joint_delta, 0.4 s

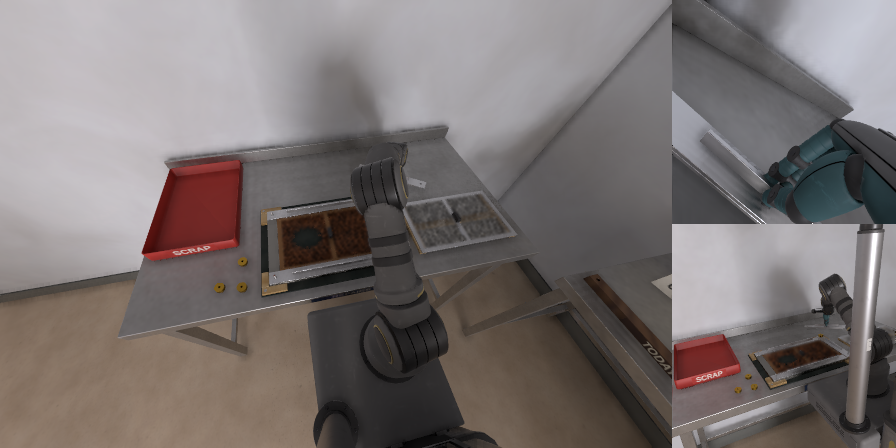R joints -10 47 -37 84 23 17 11, 618 -199 43, 9 -5 -99, 77 -63 10, 0, tips 13 33 104, 21 43 106, 6 44 105. Torso joints 523. Base. Head -12 54. Camera 12 144 630, 57 -12 -81, -20 -98 0

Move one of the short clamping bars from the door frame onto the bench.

R499516510518509457508500t507539472i491477486m497478484 B500500500 E499500
